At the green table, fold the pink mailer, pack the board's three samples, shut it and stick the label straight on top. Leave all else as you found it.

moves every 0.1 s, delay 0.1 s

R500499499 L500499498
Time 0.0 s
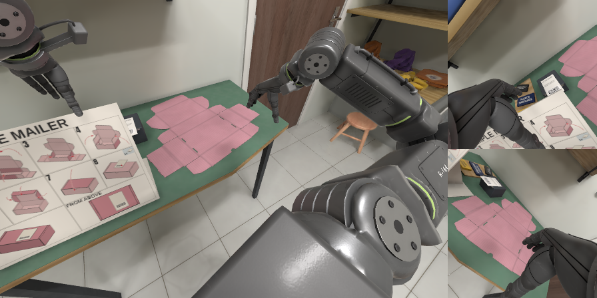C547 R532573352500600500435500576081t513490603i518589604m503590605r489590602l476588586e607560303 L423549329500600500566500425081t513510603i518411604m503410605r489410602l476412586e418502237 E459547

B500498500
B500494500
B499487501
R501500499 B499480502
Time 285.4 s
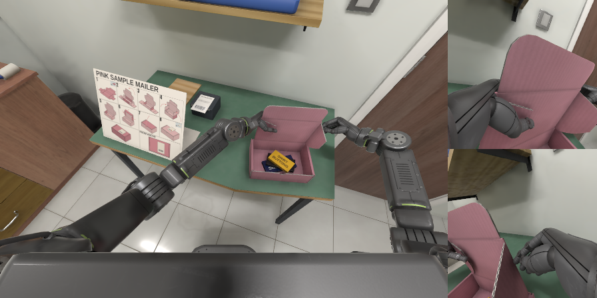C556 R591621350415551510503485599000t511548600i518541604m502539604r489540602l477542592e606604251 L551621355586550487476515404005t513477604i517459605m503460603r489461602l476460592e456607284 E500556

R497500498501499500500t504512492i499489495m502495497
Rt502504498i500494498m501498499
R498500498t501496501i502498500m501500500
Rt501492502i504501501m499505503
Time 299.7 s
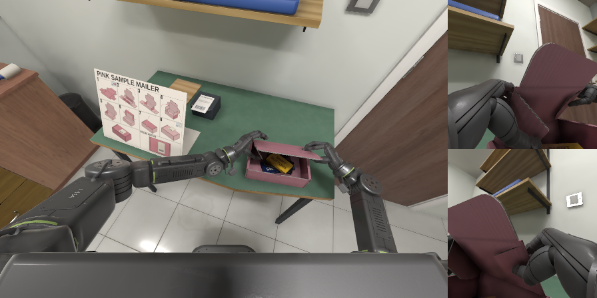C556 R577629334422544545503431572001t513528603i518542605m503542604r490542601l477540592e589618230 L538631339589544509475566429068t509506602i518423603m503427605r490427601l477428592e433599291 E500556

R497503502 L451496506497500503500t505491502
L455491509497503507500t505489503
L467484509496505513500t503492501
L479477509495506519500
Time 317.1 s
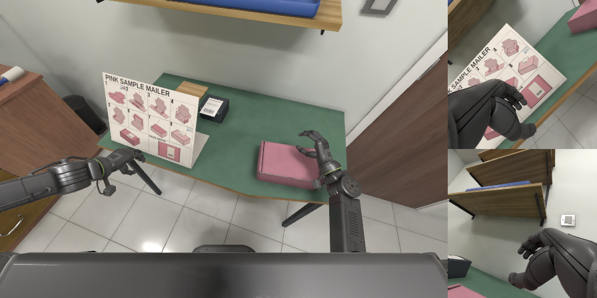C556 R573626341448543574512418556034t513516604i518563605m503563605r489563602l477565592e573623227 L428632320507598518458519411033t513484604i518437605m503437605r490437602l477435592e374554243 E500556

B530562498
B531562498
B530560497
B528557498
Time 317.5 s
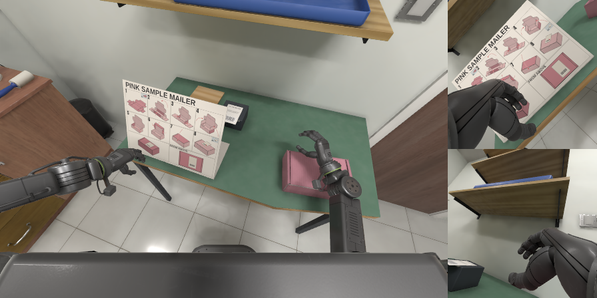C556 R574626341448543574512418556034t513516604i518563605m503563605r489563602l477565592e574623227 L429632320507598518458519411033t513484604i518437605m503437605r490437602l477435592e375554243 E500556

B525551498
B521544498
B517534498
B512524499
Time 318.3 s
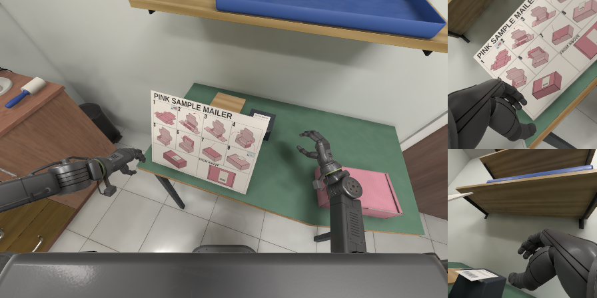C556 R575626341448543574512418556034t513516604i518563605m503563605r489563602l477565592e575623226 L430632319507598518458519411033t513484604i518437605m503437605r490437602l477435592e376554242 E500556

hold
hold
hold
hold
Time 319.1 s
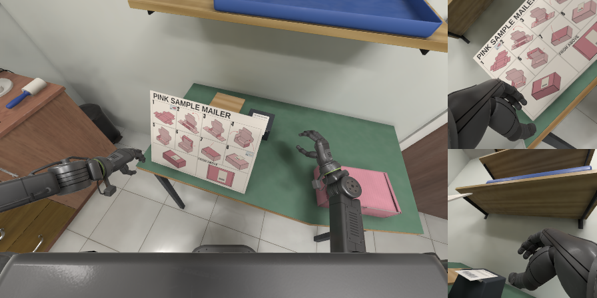C556 R573626342449543575512418556034t513516604i518563605m503563605r489563602l477565592e573623227 L429632320507598518458519411033t513484604i518437605m503437605r490437602l477435592e375554243 E500556

R455528526504516495500e441508518
R456534525504514496500e440505523
R458535525503512496500e447501526
R461531525502509497500e462498527
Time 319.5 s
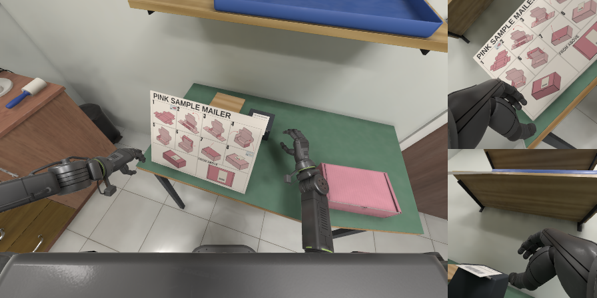C556 R561634350464541584517415549034t513516604i518563605m503563605r489563602l477565592e558625232 L429632320507598518458519411033t513484604i518437605m503437605r490437602l477435592e375554243 E500556

R465524524e474497527
R469517522500503499500e485497524
R473510519e491497521
R481505513e495498514
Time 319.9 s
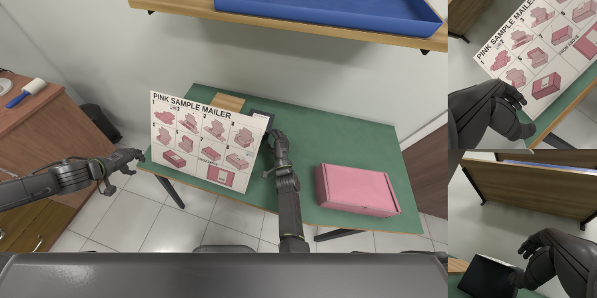C556 R549642358472540587519413546034t513516604i518563605m503563605r489563602l477565592e548625240 L429632320507598518458519411033t513484604i518437605m503437605r490437602l477435592e375554243 E500556

hold
R497500502
hold
hold
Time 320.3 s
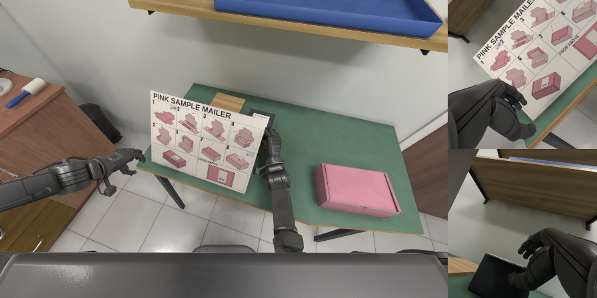C556 R544644362472541587519413547034t513516604i518563605m503563605r489563602l477565592e547624243 L429632319507598518458519411033t513484604i518437605m503437605r490437602l477435592e375554243 E500556

hold
hold
R502500499
R503499498
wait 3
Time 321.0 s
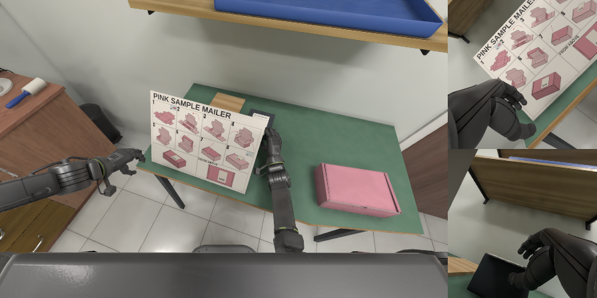C556 R545644362472541587519414547034t513516604i518563605m503563605r489563602l477565592e547624243 L429632320507598518458519411033t513484604i518437605m503437605r490437602l477435592e375554243 E500556

hold
R496500506t500505500i500495500m500495500r500494500l500496500e500499508
R492500513e500498514
R488500519i500495500m500495500r500494500l500496500e500497520
R488501520t500504500i500495500m500495500r500494500l500495500e501497521
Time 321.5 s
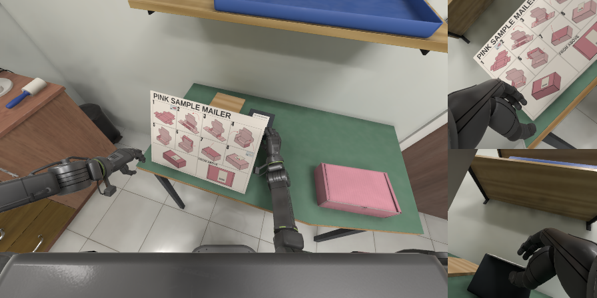C556 R544644363472541587519413546028t513519604i518559605m503559605r489559602l477562592e547624245 L429632320507598518458519411033t513484604i518437605m503437605r490437602l477435592e375554243 E500556

R491500514t500503500i500495500m500495500r500494500l500495500e502498516
R495500508t500503500i500495500m500495500r500494500l500495500e503499509
Rt500504500i500495500m500494500r500494500l500494500e504500503
Ri500495500m500494500r500494500l500494500
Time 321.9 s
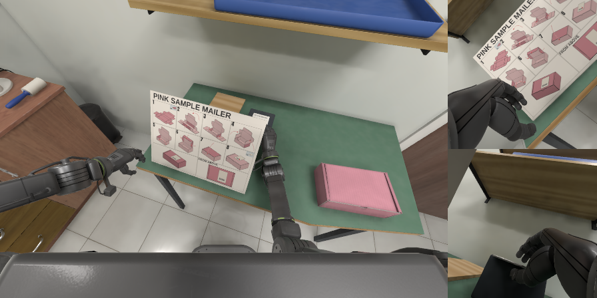C556 R541644368472541587519413547018t513523604i518554605m503554605r489552603l476557592e548623250 L429632319507598518458519411033t513484604i518437605m503437605r490437602l477435592e375554242 E500556

Rt500504500i500495500m500494500r500499499l501494500e505500501
Rt500504500i500495500m500494500l501494500
Rt500504500i500495500m500494500r501500499l500494500
Rt500504500i500494500m500499499l500494500e505500500
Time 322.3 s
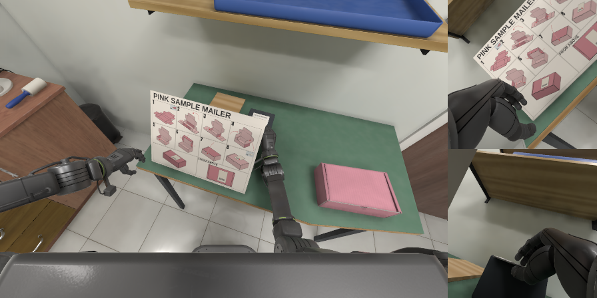C556 R540644369473541587518413546008t513527604i518548605m503548606r489551602l477550592e549624250 L429632320507598518458519411033t513484604i518437605m503437605r490437602l477435592e375554243 E500556

Rt500504500l500499500
Rt500502499i499498499m500495498l501498499
Rt500507498i499497498m500494498r500499499l501497499
Rt501512496i499495497m501492498r500498499l500497499
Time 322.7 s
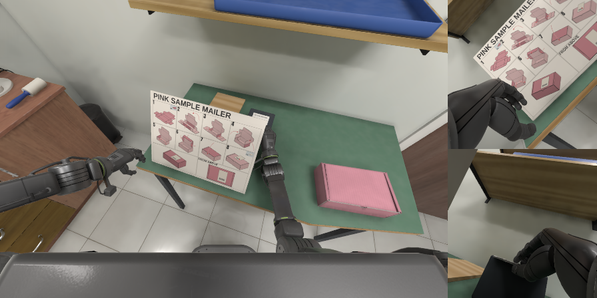C556 R540644369473541587518413546003t513530605i518543606m503548606r490551602l477548592e550624250 L429632320507598518458519411033t513484604i518437605m503437605r490437602l477435592e375554243 E500556

Rt501514495i500495497m501492497
Ri500496497
Ri500496497
R502496499m500492496
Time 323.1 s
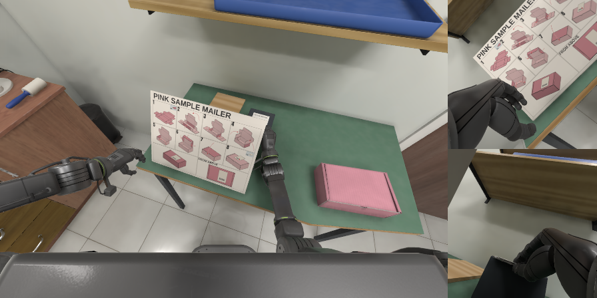C556 R540644369473541587518413546000t513532604i518541605m503547607r490549601l477546592e550624251 L429632320507598518458519411033t513484604i518437605m503437605r490437602l477435592e375554243 E500556

R504487499t501510496i499494497l501498499e508502495
R509477498m501491496e514503491
R518469496i499493497m501493497e518503489
R529463493t500510497i499492497l500501500e524503486
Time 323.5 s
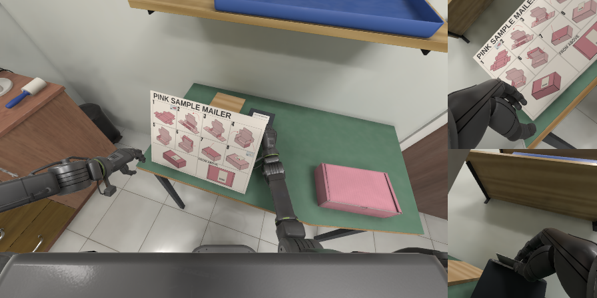C556 R541641369473541587518413547000t514534603i517542605m503544605r490549601l477544591e552624249 L429632319507598518458519411033t513484604i518437605m503437605r490437602l477435592e375554242 E500556

R540458490t500505499i500494498m500499500e531502485
R548455486e541500483
R552452481t500505498e549497479
R544458481t500507497m500498498l500501500e546495481
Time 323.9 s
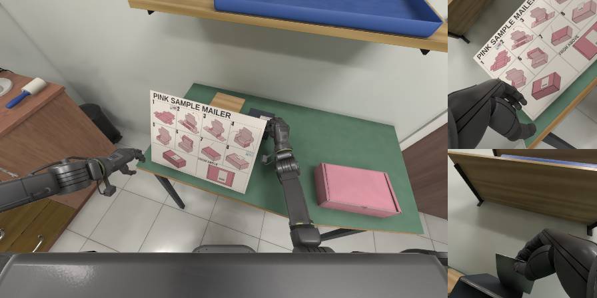C556 R551629367472541587518414547000t513533604i517542605m504543606r490549601l477545591e561625245 L429632320507598518458519411033t513484604i518437605m503437605r490437602l477435592e375554243 E500556

R528472486t501508497i499493497m500497498e530496487
Rt501510496e514498494
R504495497i499492496
Rt500506498i500494497m500498499l500501500
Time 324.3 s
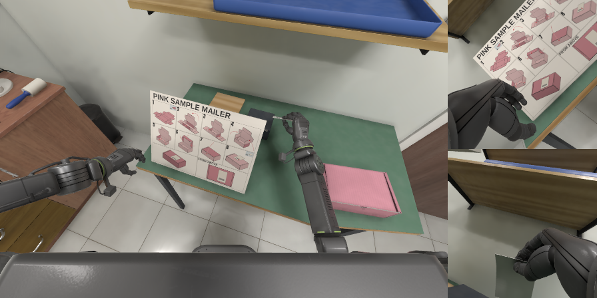C556 R562619362472541587518414547000t513533603i517542605m504543605r490549601l477546591e572624240 L429632320507598518458519411033t513484604i518437605m503437605r490437602l477435592e374554243 E500556

Rt500505498
hold
B499498500
B498491499
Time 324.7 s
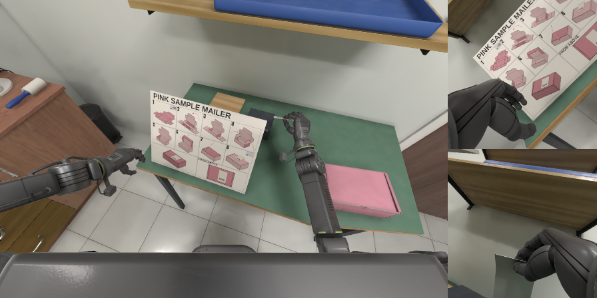C556 R562618362472541587518413547000t513533603i518542604m503543605r490549601l477547591e573624239 L429632320507598518458519411033t513484604i518437605m503437605r490437602l477435592e375554243 E500556

B495480498
B492469496
B489460495
B488452494
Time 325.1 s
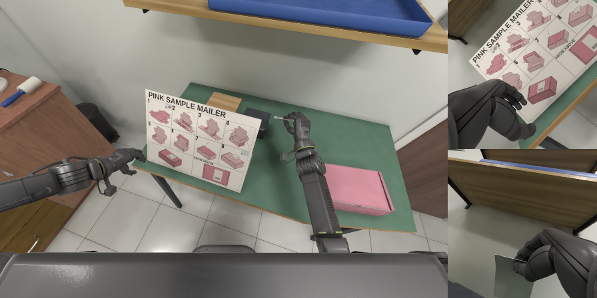C556 R563618361473541587518413547000t513533603i518542604m503543605r490549601l477547591e575624239 L430632319507598518458519411033t513484604i518437605m503437605r490437602l477435592e377554242 E500556

B486444493
B484438492
R501500500 B482434492
B482432491
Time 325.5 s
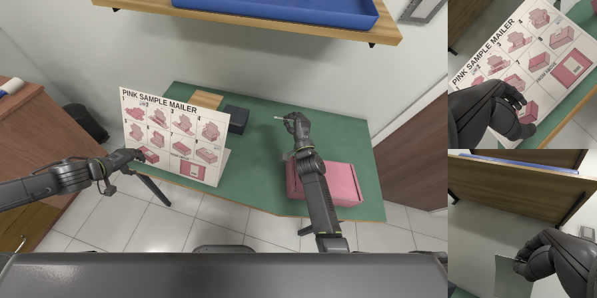C556 R563618362473541587518413547000t513533603i518542604m503543605r490549601l477547591e574624239 L430632319507598518458519411033t513484604i518437605m503437605r490437602l477435592e375554242 E500556

B482431491
B482431491
B482433492
B484438492
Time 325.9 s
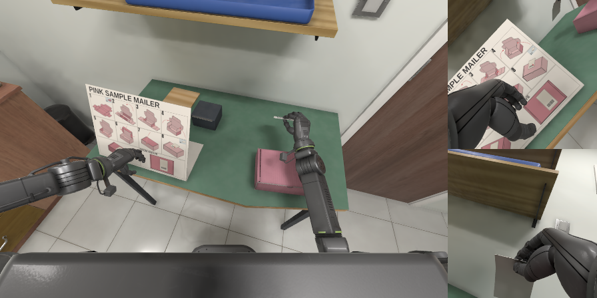C556 R562618362472541587519413547000t513533603i518542604m503543605r490549601l477547591e573624240 L429632320507598518458519411033t513484604i518437605m503437605r490437602l477435592e375554243 E500556

B485444493
B487451494
B489459495
B492468496
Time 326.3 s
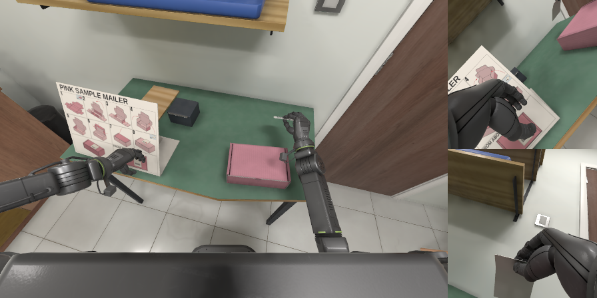C556 R562618362472541587519414547000t513533603i518542604m503543605r490549601l477547591e572624240 L429632320507598518458519411033t513484604i518437605m503437605r490437602l477435592e374554243 E500556

B495478497
Rt501506498m500498500l500501500 B497489499
hold
hold
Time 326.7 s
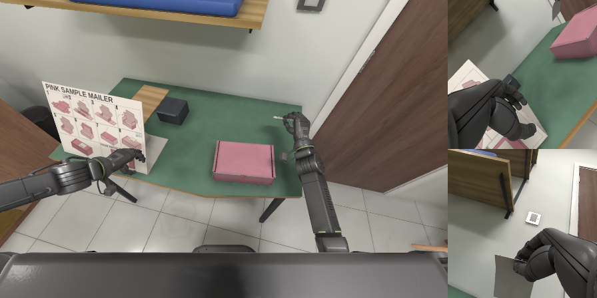C556 R562619362472541587519414547000t513533603i518542604m503543605r490549601l477547591e571624240 L428632320506598518458519411033t513484604i518437605m503437605r490437602l477435592e373554243 E500556

hold
hold
hold
hold
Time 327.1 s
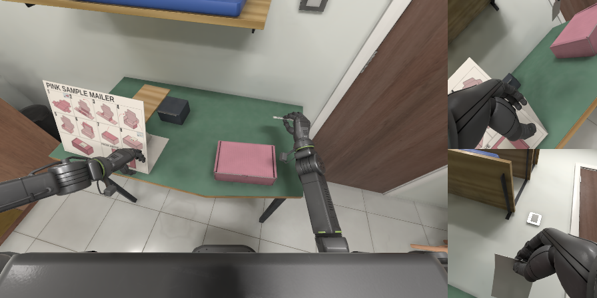C556 R563618362472541587518413547000t513533603i518542604m503543606r490549601l477548591e573624239 L429632320507598518458519411033t513484604i518437605m503437605r490437602l477435592e375554243 E500556

hold
hold
R492500492500498500500 L518500506499508501500
R485500485500496500500 L536499514498515502500
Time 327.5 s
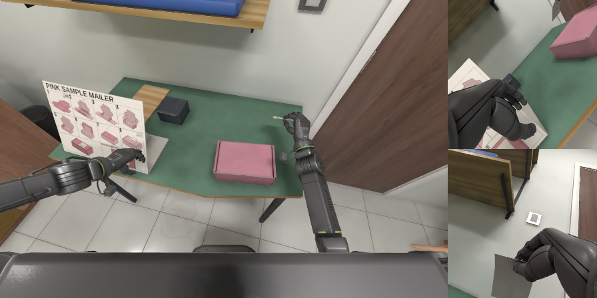C556 R562618362472541587518413547000t513533603i518542604m503543606r490549601l477548591e573624240 L429632320507598518458519411033t513484604i518437605m503437605r490437602l477435592e375554243 E500556

R478501478500495500500 L552499520498522503500
R475501476500494500500 L557499523498524504500
R474501475500494500500 L559499523498525504500
R474500475500494500500 L559499523497526504500
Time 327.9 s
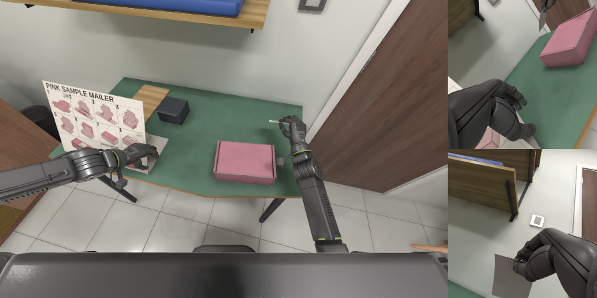C556 R556619357469541586516414548000t513533603i518542604m503543606r490549601l477548591e572624235 L441632325507599515442516420033t513484604i518437605m503437605r490437602l477435592e377559253 E500556

R474500475501494500500 L559499522497526504500e527504562
R474501476501494500500 L559499522497526504500
R474501476501494500500 L559499523498525504500
R474501476500493500500 L559499523498525504500
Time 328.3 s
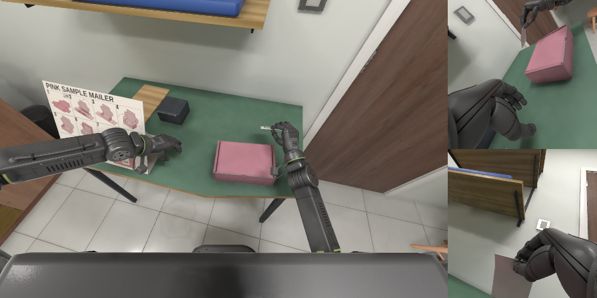C556 R548619349464541584513413548000t513533603i518542604m503543606r490549601l477548591e571624228 L460632332506599509422511439033t513484604i518437605m503437605r490437602l477435592e385562272 E500556

R473501475500493501500 L559499523497525504500
R474501475500493500500 L559498523497525504500
R473501475500494500500 L559499523497525504500
R474500475500494500500m500497498l500501500 L560499522498526503500
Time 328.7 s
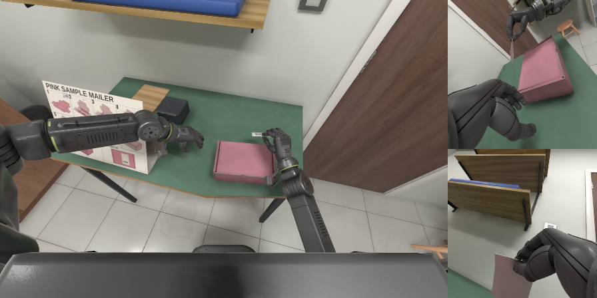C556 R539619342458541581510413549000t513533603i518542604m503543606r490549601l477548591e569623223 L478632339504600504408505462033t513484604i518437605m503437605r490437602l477435592e398562289 E500556

R474500475500494500500e498497485 L560499522498526503500
R475500476500494500500e499497486 L557499520498524503500
R482501483e500498491 L542498515498518502500
R489500490
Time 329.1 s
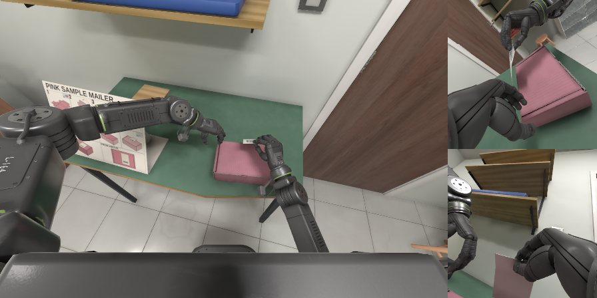C556 R531620334453541578507414550000t513533603i518542604m503542605r490549601l477549591e568623217 L496632346500600501401500489033t513484604i518437605m503437605r490437602l477435592e417566302 E500556

L509499502500504500500
R498499497501499500500 L502499499
hold
R500500499 L500499499
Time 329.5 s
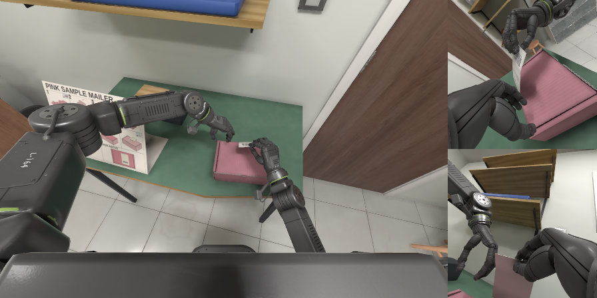C556 R528620332452541577506413550000t513533603i518542604m503542605r490549601l477549591e568622215 L502632348499600499400499498033t513484604i518437605m503437605r490437602l477435592e425568305 E500556

hold
hold
hold
R500499499
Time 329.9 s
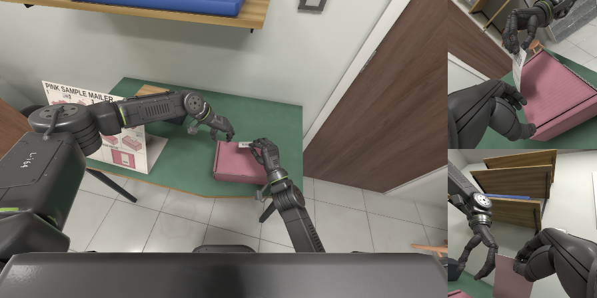C556 R528620332451541577506413549000t513533603i518542604m503542605r490549601l477549591e567622215 L502632349499600500400499498033t513484604i518437605m503437605r490437602l477435592e425568305 E500556

R499499499 L501499498
L501499497
R499499499
R499499499
hold
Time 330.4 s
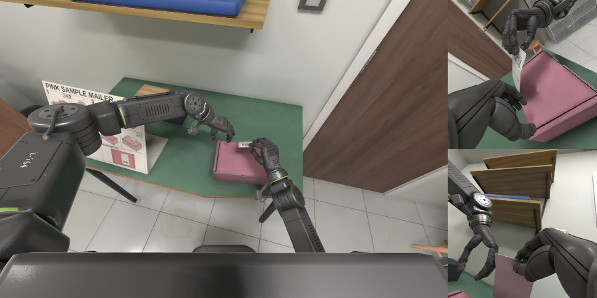C556 R528620332451541577506413549000t513533603i518542604m503542605r490549601l477549591e567622216 L502632348499600500400499498033t513484604i518437605m503437605r490437602l477435592e424567305 E500556

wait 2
R502507499500502503500
R504515498500504506500
R504521497500505507500
R503523495500505506500 L503500499
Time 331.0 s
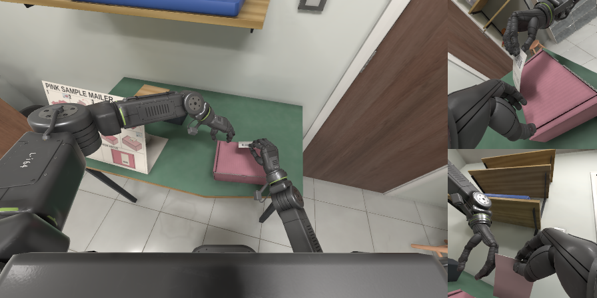C556 R528621332451540578508413549000t513533603i518542604m503542605r490549601l477549591e564623215 L502632348499600500400499498033t513484604i518437605m503437605r490437602l477435592e424567305 E500556

R501523492500504504500 L519502497
R500522489e483497492 L538504495e529502509
R500521487e493497492 L551507493e539503511
R500520486e500497493 L555508492
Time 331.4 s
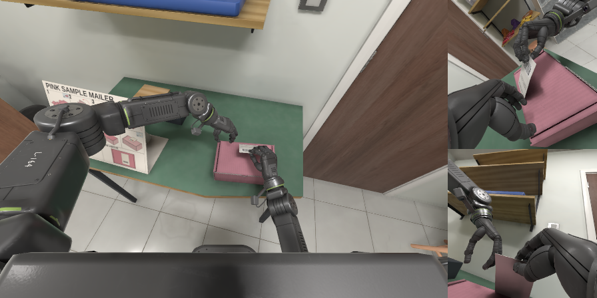C556 R529628330453537580515414549000t513533603i518542604m503542605r490549601l477549591e554622212 L507633348500600500400500498033t513484604i518437605m503437605r490437602l477435592e428568306 E500556

R500520485e500497493 L549511491
R499519485e500498493 L540513491
R499514489 L532516491
R499508493 L525516491
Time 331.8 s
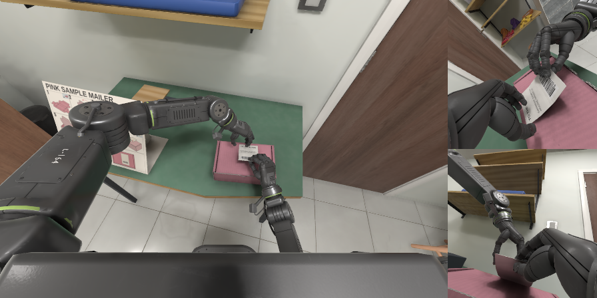C556 R528635326453537580516414549000t513533603i518542604m503542605r490549601l477549591e553621209 L522636345499600499400499498033t513484604i518437605m503437605r490437602l477435592e440570308 E500556

L517512493
hold
hold
hold
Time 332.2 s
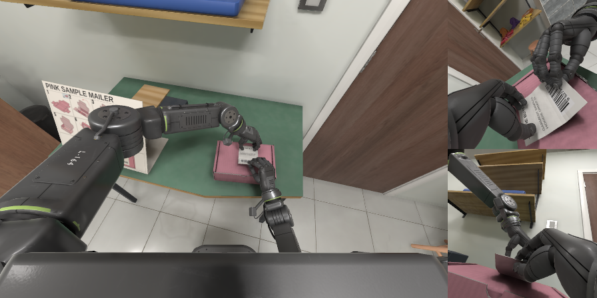C556 R528637324453537580516414549000t513533603i518542604m503542605r490549601l477549591e553621208 L528640343499600500400499498033t513484604i518437605m503437605r490437602l477435592e446572308 E500556

hold
Rt501504499i499495498m500499499l500501500 L500503499
Rt500501500i500498500l500501500 L500505498
Rt500499500i500501500m500501500r500501500 L500507498
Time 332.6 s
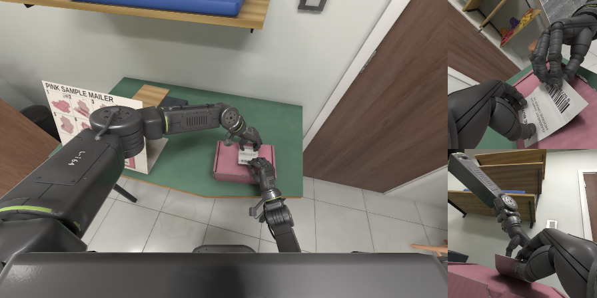C556 R528637324453537580516414549000t513533603i518542604m503543605r490549601l477549591e553621208 L529641343499600500400499498033t513484604i518437605m503437605r490437602l477435592e447572308 E500556

Rt500499500i500502500r500502500l500501500 L499506498
Rt500498499i500502499m500502500r500503500l500502500 L499506498
Rt500497500i500503500m500503500r500503500l500503500
Rt500494500i500508500m500508500r500506500l500506500 L499505499i500499500
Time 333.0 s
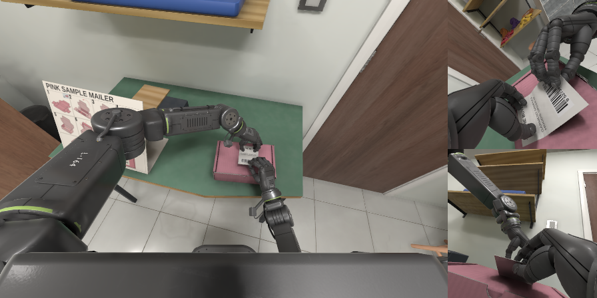C556 R528637325453537580516414549001t513530603i518543604m503544605r490551601l477551591e553621209 L529642343500600500400500498033t512484604i518438605m503438605r490437602l477435592e447573308 E500556

Rt500486501i500514501m500514500r500509501l500511500 Lm500499501
Rt500480501i500516501r500510501l500512500
Rt500480500i500512501m500512500r500509500
Rt501485499i500507500r500504500 Lt500501501
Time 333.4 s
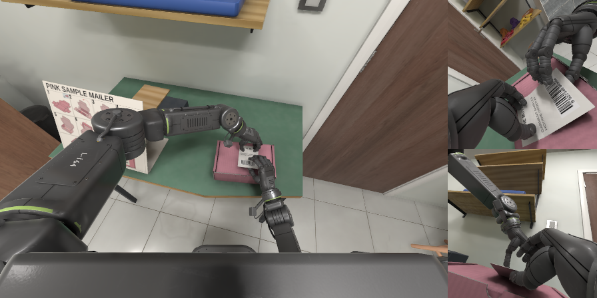C556 R528637325453537580516414549030t511515604i518558605m503557605r490561602l477563591e553621209 L529642344500600500400500498033t512484604i518438605m503438604r490437602l477435592e447574308 E500556

Rt502491499
Rt503494499 Li499498501m500498502
Rt503496500
Rt504497500 L499505499500499500500t500501500
R499500497t504498500 Lm501497502
